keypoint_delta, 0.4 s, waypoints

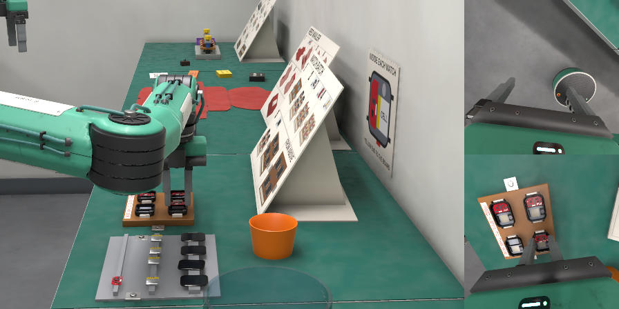R -104 498 1319, 0 100 0, 100 0 6, 27. L -577 296 1952, 0 100 0, 47 0 -88, 110. Base. Camera 537, 0 30 96, 100 0 0

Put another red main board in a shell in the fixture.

R500501500484501499514501501 L500500500500500500500500500 B500500500
